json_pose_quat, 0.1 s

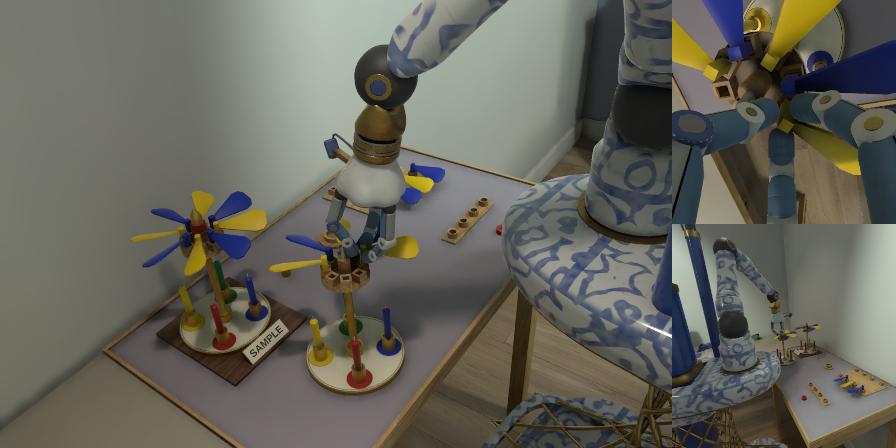R 293 334 218, 11 15 -98, -60 -78 -19, 12, tips 0 -12 146, 14 6 147, -14 6 146. Base. Camera -210 798 761, 62 -52 -59, -69 -71 -10
{"arm": {"position": [0.293, 0.334, 0.218], "rotation": [0.089, -0.942, 0.322, -0.030], "gripper": 0.012, "thumb": [0.000, -0.012, 0.146], "index": [0.014, 0.006, 0.147], "middle": [-0.014, 0.006, 0.146]}, "base": [0.000, 0.000, 0.000]}

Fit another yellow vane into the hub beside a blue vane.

{"arm": {"position": [0.291, 0.333, 0.225], "rotation": [0.086, -0.942, 0.324, -0.029], "gripper": 0.017, "thumb": [0.000, -0.015, 0.146], "index": [0.015, 0.008, 0.147], "middle": [-0.015, 0.008, 0.146]}}
